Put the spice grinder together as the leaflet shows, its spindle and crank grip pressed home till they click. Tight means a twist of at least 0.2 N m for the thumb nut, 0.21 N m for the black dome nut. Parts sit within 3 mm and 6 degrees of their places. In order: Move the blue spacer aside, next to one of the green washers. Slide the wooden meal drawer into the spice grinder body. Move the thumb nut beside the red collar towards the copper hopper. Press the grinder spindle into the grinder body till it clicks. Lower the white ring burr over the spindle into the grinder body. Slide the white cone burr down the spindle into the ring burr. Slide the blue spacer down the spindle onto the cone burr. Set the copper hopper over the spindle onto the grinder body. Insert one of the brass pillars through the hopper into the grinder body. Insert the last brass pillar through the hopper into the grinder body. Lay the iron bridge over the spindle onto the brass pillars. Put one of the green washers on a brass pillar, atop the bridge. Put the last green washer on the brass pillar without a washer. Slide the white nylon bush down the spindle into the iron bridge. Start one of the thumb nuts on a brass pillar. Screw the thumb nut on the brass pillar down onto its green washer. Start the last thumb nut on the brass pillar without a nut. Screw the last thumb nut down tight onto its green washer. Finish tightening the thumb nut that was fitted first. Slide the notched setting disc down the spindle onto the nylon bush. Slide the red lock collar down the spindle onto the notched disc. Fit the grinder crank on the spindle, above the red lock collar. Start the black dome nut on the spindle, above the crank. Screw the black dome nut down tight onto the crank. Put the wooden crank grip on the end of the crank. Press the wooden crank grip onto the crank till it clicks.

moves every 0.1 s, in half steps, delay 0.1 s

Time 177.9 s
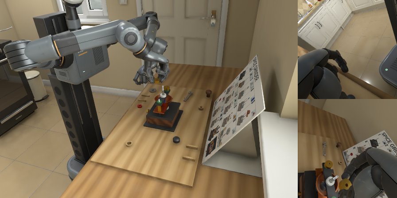C531 R500593439501600499588500547019t516527623i525563624m506563625r487542557e392555418 L483637519500600501578499562029t517485608i527422609m506456574r487460566e496571618

R501568487e500518494
R499546499e500508497
hold
hold
hold
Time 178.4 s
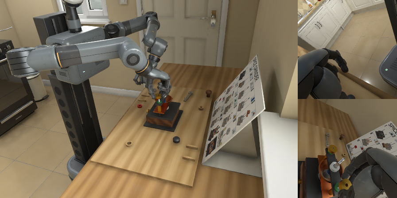C531 R501605436500600499588500548019t516527623i525563624m506563625r487542557e391557417 L483637519500600501578499562029t517485608i527422609m506456574r487460566e496571618

R500500500t503514496r500501499
R501502501499500499500
R503502503
R504502504496500499500
R503504503
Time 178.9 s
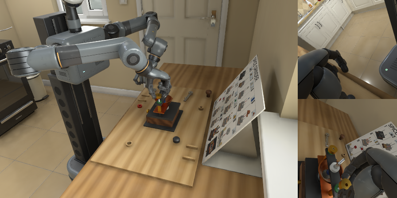C531 R501605436501600498588500548019t517528623i525563625m506563625r486543556e392557417 L483637519500600501578499562029t517485608i527422609m506456574r487460566e496571618

R499508501500500500500
R497512500
R500512500
R500512500
R500510500
